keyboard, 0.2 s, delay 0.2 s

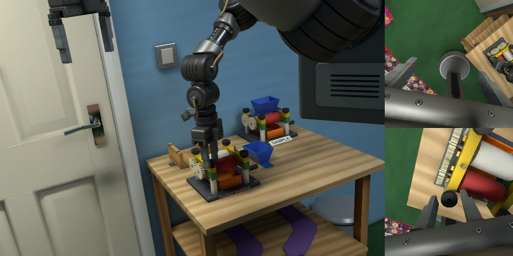R -1 488 1035, 0 100 0, 52 0 86, 41. L -229 92 791, 0 100 0, 53 0 85, 110. Base. Camera 611, -4 34 94, 99 12 0

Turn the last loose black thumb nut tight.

R> q24
